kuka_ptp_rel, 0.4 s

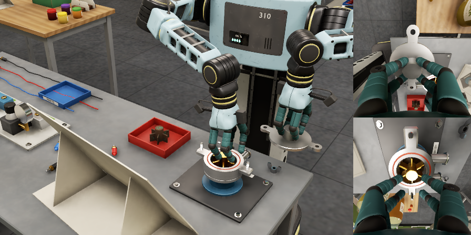R joints 102 0 -107 71 -70 68 74, 490 96 122, 3 17 -98, -99 14 0, 35, tips 18 -25 131, 19 26 131, -19 23 130, -19 -23 130. L joints 120 60 -113 120 -76 85 49, 408 223 179, 0 0 -100, 99 -13 0, 13, tips 19 15 129, 19 -15 130, -19 -14 129, -19 14 129. Torso joints 678. Base. Camera 1302 406 756, -74 -42 -52, -49 87 -1

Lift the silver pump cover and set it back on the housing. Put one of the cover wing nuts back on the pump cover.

R: PTP_REL {A1 6.81, A2 7.23, A3 0.06, A4 18.71, A5 0.32, A6 2.26, A7 10.57}
R: GRIP(24.5)
R: SET_thumb({thumb_x 0.0, thumb_y 5.7, thumb_z 0.0})
R: SET_index({index_x 0.0, index_y -5.2, index_z 0.0})
R: SET_middle({middle_x 0.0, middle_y -5.3, middle_z 0.7})
R: SET_ring({ring_x 0.0, ring_y 5.3, ring_z 0.7})
L: PTP_REL {A1 -1.38, A2 -4.94, A3 0.80, A4 -3.10, A5 0.78, A6 -1.30, A7 1.46}
L: GRIP(0.0)
L: SET_index({index_x 0.0, index_y 0.0, index_z -1.0})
